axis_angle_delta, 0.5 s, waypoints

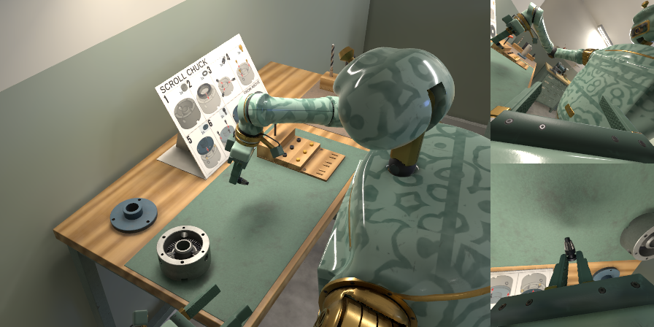R 469 -296 102, 25 12 -96, -13 99 9, 17. L 300 109 175, -41 -89 21, -75 46 47, 110. Base. Camera 51 568 897, 32 -72 -62, -92 -39 -2

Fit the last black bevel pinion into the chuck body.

right position: 7.0 10.3 -0.2; rotation: 0.33 0.06 -0.94 57.9; gripper: 0.0
left position: 0.0 0.0 0.0
base: 0.0 0.0 0.0
